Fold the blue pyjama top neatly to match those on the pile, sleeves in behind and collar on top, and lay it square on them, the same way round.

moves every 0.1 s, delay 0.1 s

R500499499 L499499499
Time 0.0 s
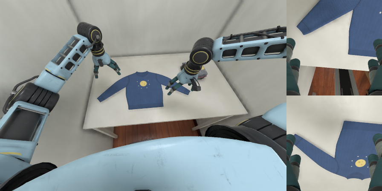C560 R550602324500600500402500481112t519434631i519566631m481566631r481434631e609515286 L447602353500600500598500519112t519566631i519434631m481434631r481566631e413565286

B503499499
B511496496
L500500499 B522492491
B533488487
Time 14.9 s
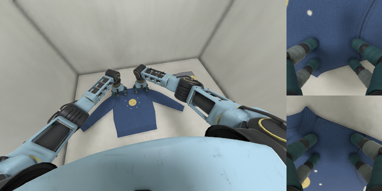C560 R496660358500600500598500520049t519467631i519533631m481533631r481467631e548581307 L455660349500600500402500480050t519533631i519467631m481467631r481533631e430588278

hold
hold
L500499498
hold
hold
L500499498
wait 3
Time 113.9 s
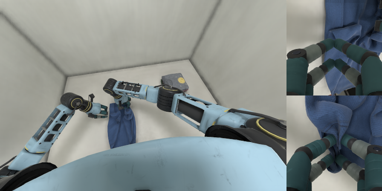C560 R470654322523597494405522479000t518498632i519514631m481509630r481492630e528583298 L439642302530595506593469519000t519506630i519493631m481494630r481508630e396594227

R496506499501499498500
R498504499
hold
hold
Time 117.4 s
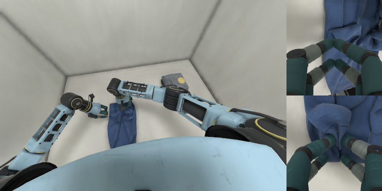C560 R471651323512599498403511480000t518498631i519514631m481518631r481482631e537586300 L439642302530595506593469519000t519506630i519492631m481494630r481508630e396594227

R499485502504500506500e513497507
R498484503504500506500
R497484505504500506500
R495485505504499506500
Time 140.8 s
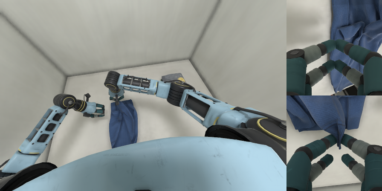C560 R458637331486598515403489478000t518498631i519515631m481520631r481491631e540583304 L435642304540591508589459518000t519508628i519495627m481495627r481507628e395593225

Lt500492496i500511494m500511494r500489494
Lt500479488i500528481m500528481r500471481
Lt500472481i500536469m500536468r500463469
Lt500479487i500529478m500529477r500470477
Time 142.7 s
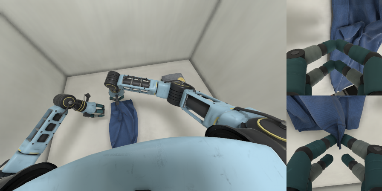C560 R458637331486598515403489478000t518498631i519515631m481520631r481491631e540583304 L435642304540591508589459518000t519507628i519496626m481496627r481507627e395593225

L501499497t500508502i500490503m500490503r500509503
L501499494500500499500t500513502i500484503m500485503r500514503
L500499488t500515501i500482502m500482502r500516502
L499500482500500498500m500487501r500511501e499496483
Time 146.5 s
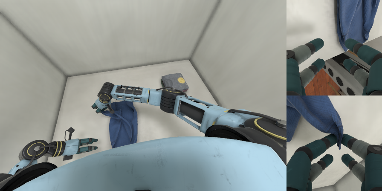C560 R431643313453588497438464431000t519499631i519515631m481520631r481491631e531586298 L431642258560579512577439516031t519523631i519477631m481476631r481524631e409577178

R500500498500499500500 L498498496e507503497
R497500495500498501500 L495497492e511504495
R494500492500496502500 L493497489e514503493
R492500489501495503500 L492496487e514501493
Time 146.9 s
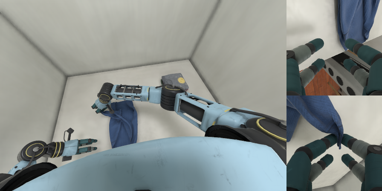C560 R430643312452588496438464430000t519499631i519515631m481520631r481491631e531584300 L430642257560579512577439516030t519523631i519477631m481476631r481524631e410577177

R491500488501495503500 L491496486e514500493
R490501487502495504500 L491496486e514501493
R489501487502494504500 L491496486e513501494
R490501487501494504500 L492497488e512502495
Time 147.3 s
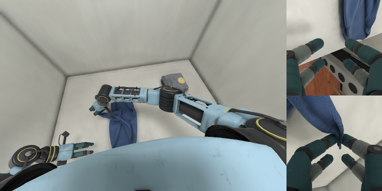C560 R427643309450586495444462426000t519499631i519515631m481520631r481491631e529584298 L427641252560579512577438516030t519523631i519477631m481476631r481524631e415578175

R489501487501494504500 L494497490e511503497
R490501487501494504500e492498496 L496498493e508503499
R490501487501495503500e491496497 Le505502500
R490501487502495504500e491497498
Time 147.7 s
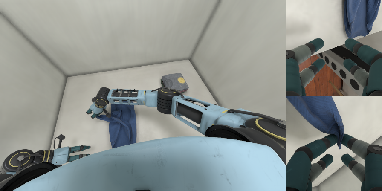C560 R423644304447584492451461422000t519499631i519515631m481520631r481491631e527584297 L424640249560579513577438516030t519523631i519477631m481476631r481524631e419578173

R489501487501495504500
R490501488501494504500
R491500488501494503500
R493500490501496502500
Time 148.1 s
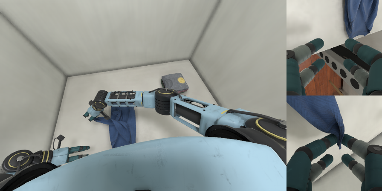C560 R419644300444582490457460419000t519499631i519515631m481520631r481491631e524584295 L424640249560579512577438516030t519523631i519477631m481476631r481524631e420579173

R495500493501497502500
hold
hold
hold
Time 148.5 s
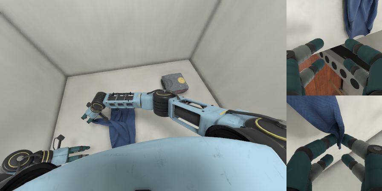C560 R417644298442581488462460417000t519499631i519515631m481520631r481491631e523584294 L424640249560579512577439516030t519523631i519477631m481476631r481524631e420579173

R501499499
hold
R502498498
R503495498
R505492498501501499500
R507488498501502498500
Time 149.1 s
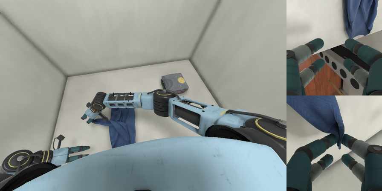C560 R417644298442581488462460417000t519499631i519515631m481520631r481491631e523584294 L424640249560579512577438516030t519523631i519477631m481476631r481524631e420579173

R510484498501503498500
R513481498500503497500
R515477498500504497500
R517475498500505496500
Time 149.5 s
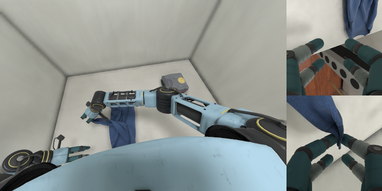C560 R420638297444582491458462418000t519499631i519515631m481520631r481491631e526583297 L424640249560579512577438516030t519523631i519477631m481476631r481524631e420579173

R520475498500507495500
R522476499500508495500
R523479501500509495500
R524482503500510494500
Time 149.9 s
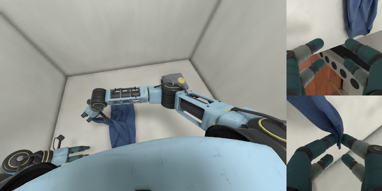C560 R426630297448585496449465421000t519499631i519515631m481520631r481491631e531581302 L424640249560579512577438516030t519523631i519477631m481476631r481524631e420579173

R524487505500510494500
R525491506499511493500
R527493507498513493500
R528494508497515492500
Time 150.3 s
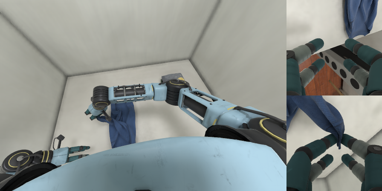C560 R434626299454589502438469428000t519499631i519515631m481520631r481491631e536580305 L424640249560579512577438516030t519523631i519477631m481476631r481524631e420579173

R530495510496516492500
R530496510496517491500
R530497511496517492500
R529498510496517492500e511497505
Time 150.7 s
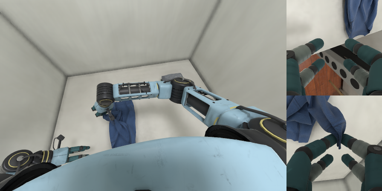C560 R444625302462593506423472443000t519499631i519515631m481520631r481491631e540580306 L424640249560579512577438516030t519523631i519477631m481476631r481524631e420579173

R528499511496518493500e512497505
R526501512496518494500
R525504514496519494500
R523508516496520495500
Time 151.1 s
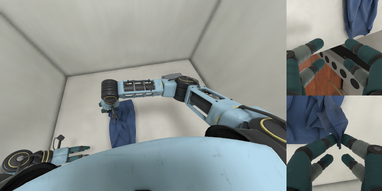C560 R453625306471595508411476461000t518499631i519515631m481520631r481491631e545579308 L424640249560579512577438516030t519523631i519477631m481476631r481524631e420579173

R522512518496520495500
R521515519497521496500
R519517520497520496500
R518518520497519497500
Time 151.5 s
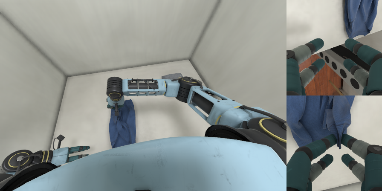C560 R460629313478597510403480485000t518499631i519515631m481520631r481491631e549581308 L424640249560579512577439516030t519523631i519477631m481476631r481524631e420579173

R516519519498518497500
R515519517498517497500
R513520515499515498500
R513521514499514498500
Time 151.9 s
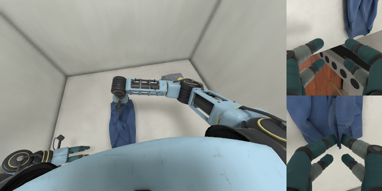C560 R466636319484598511402483506000t518499631i519515631m481520631r481491631e551583307 L424640249560579512577439516030t519523631i519477631m481476631r481524631e420579173

R512523513499513498500
R512524512499513498500
R510525511499512499500
R508523510500510499500
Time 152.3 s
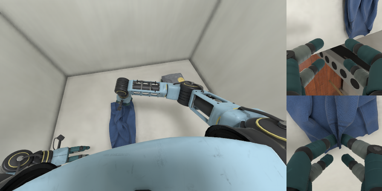C560 R469644324488599511403486521000t518498631i519514631m481520631r481491631e552585305 L424640249560579512577439516030t519523631i519477631m481476631r481524631e420579173

R506522508500508500500
R505518506500507500500
R504515505500505500500
R504512503500504500500
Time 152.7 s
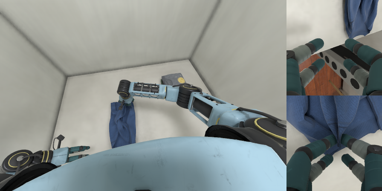C560 R471651327490599512406486531000t518498631i519514631m481520631r481491631e551587303 L424640249560579512577439516030t519523631i519477631m481476631r481524631e420579173

R503508501
R502505501501502500500
R502502500
hold
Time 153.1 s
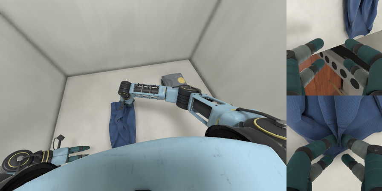C560 R472654328490599512407486534000t517498631i519514631m481520631r481491631e551588302 L424640249560579512577439516030t519523631i519477631m481476631r481524631e420579173

R501500499500500500500
hold
hold
R502496500
R502492499501499500500
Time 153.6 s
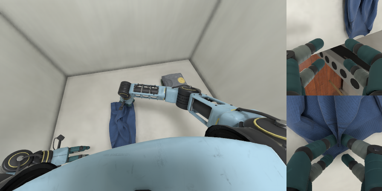C560 R472654328490599512407487534000t517498631i519514631m481520631r481491631e550589302 L424640249560579512577439516030t519523631i519477631m481476631r481524631e420579173

R503485499501498500500
R504480499502496500500
R504477499502495500500
R505477499502494499500
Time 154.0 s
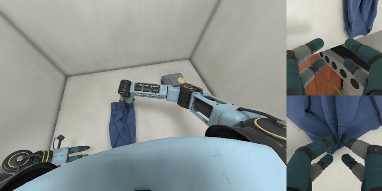C560 R472649328490599514406486531000t518498631i519514631m481520631r481491631e552588303 L424640249560579512577438516030t519523631i519477631m481476631r481524631e420579173

R505478500502493499500
R505480500502493499500
R504483502503492499500
R504485504503491499500e504490508
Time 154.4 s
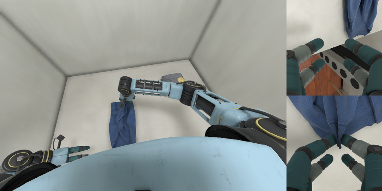C560 R474642328489598515404486523000t518498631i519514631m481520631r481491631e555585305 L424640249560579512577438516030t519523631i519477631m481476631r481524631e420579173

R502487507503490499500
R501488510503489498500
R501490513503489498500
R501492514503489498500
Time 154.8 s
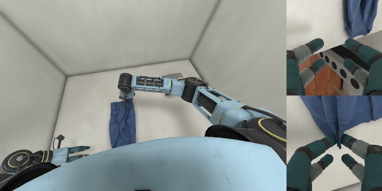C560 R474638331489598518401487511000t518498631i519514631m481520631r481491631e556582308 L424640249560579512577439516030t519523631i519477631m481476631r481524631e420579173

R501494512502491499500
R501497508502493499500
hold
hold
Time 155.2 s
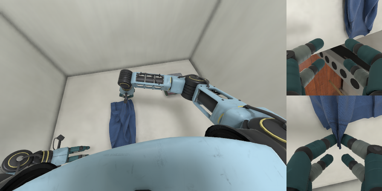C560 R474636335489598519401489500000t518498631i519514631m481520631r481491631e555580309 L424639249560579512577439516030t519523631i519477631m481476631r481524631e420579173

R500499500
hold
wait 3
R501502501500499500500
R500504502
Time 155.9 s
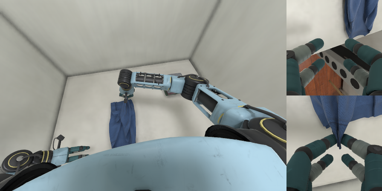C560 R474636335489597519401489499000t518498631i519514631m481520631r481491631e555579309 L424640249560579512577439516030t519523631i519477631m481476631r481524631e420579173

R499509505500498500500
R498514508500498499500
R497520510500497499500
R496524512501496499500
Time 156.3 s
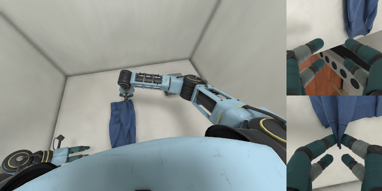C560 R473640337489598519401490497000t518498631i519514631m481520631r481491631e554580309 L424639249560579512577439516030t519523631i519477631m481476631r481524631e420579173

R496525511501495499500
R496524510501495499500
R496521507501495500500
R496518505501495500500
